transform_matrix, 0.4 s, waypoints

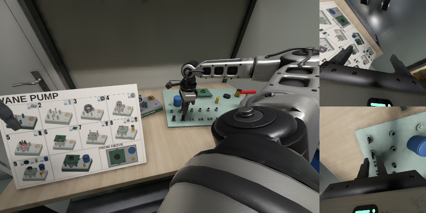R 276 -503 81, 0 0 -100, 66 -75 0, 22. L 402 39 288, 0 0 -100, 0 100 0, 110. Base. Head -52 36. Camera 94 -69 437, 50 -64 -59, -79 -62 0
right matrix: 0.750 0.661 0.001 0.276 0.661 -0.750 0.002 -0.503 0.002 -0.001 -1.000 0.081; gripper: 0.022
left matrix: -1.000 0.000 -0.001 0.402 0.000 1.000 -0.001 0.039 0.001 -0.001 -1.000 0.288; gripper: 0.110
base: 0.000 0.000 0.000
head: -0.908 0.629

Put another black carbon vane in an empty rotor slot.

right matrix: 0.749 0.663 0.001 0.274 0.663 -0.749 0.000 -0.504 0.000 0.001 -1.000 0.056
left matrix: -1.000 0.000 0.000 0.402 0.000 1.000 0.000 0.039 0.000 0.000 -1.000 0.288
head: -0.907 0.629
